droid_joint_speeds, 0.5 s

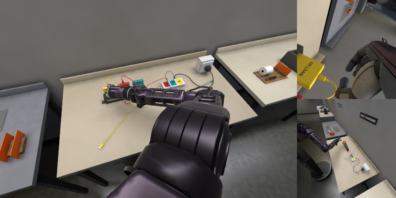R joints -18 53 -4 100 -38 -7 14, 477 -401 173, 76 -54 -35, 59 81 3, 5, tips 15 27 89, 15 53 90, 5 37 61, -8 34 55, -18 33 50. Torso joints 805. Base. Head -61 53. Camera 86 -69 718, 29 -53 -80, -88 -48 0

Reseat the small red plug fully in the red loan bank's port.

[-0.22, -0.25, 0.45, -0.21, -0.10, 0.48, -0.09, 0.90, 0.000, -0.009, 0.004, -0.001, 0.009, 0.005, 0.000, 0.000, 0.003, 0.000, -0.001, 0.002, 0.000, 0.000, 0.000, 0.000, 0.000, 0.000, 0.000, 0.00, 0.00]
